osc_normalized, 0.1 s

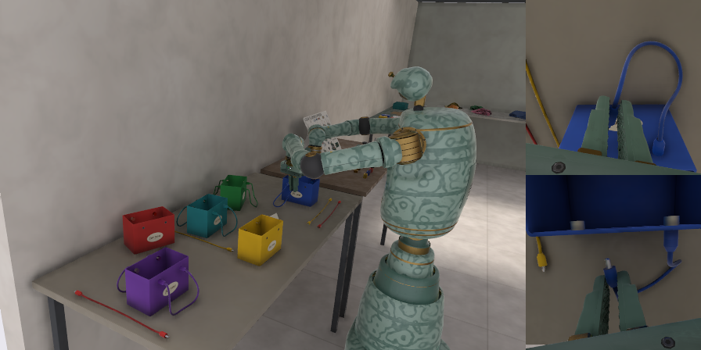R 517 -96 93, -3 15 -99, 98 17 -1, 11. L 522 101 92, -4 -14 -99, 97 -26 -1, 10. Base. Camera -103 1630 688, 43 -85 -31, -88 -47 6

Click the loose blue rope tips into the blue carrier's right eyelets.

[0.010, 0.009, 0.012, 0.003, 0.005, -0.070, 1.00, 0.010, -0.017, 0.011, 0.004, -0.003, 0.084, 1.00, 0.000, 0.000, 0.000]
